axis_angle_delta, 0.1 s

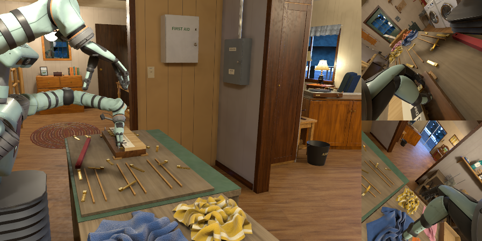R 379 -412 421, 0 0 -100, 100 0 0, 81, tips 13 -10 103, 18 89 104, 3 90 105. L 521 185 61, -6 0 -100, 2 100 0, 14, tips 13 -21 104, 13 -58 106, 5 -37 62. Base. Camera 258 -1178 506, 39 89 -23, 92 -40 1

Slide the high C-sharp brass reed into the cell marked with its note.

right position: 0.0 0.0 0.0
left position: -0.4 -0.2 1.4; rotation: 0.03 0.12 -0.99 0.5; gripper: 1.4; thumb: 0.0 0.0 0.0; index: 0.0 0.0 0.0; middle: 0.0 0.0 0.0
base: 0.0 0.0 0.0
